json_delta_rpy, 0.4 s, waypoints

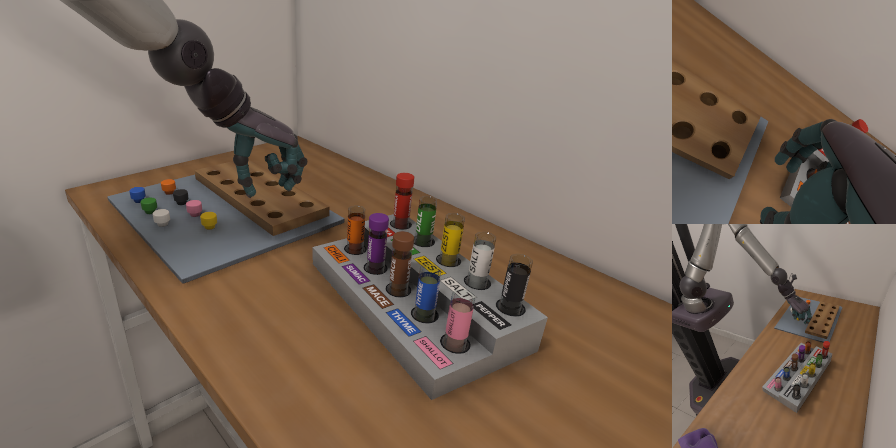R 548 157 124, 0 0 -100, 99 -11 0, 45, tips 15 17 124, 24 76 125, 6 77 125, -10 40 66, -22 39 60. Base. Camera 184 -438 435, 57 67 -48, 77 -64 2

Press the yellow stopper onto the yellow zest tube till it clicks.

{"arm": {"position": {"x": -49.2, "y": 118.7, "z": -59.3}, "rotation": {"roll": 0.0, "pitch": 0.1, "yaw": 0.0}, "grip": 0.47, "thumb": {"thumb_x": 0.0, "thumb_y": 0.3, "thumb_z": 0.0}, "index": {"index_x": 0.0, "index_y": -0.2, "index_z": 0.0}, "middle": {"middle_x": 0.0, "middle_y": -0.2, "middle_z": -0.1}, "ring": {"ring_x": 0.0, "ring_y": -0.3, "ring_z": -0.7}, "little": {"little_x": 0.2, "little_y": 0.0, "little_z": 0.1}}}
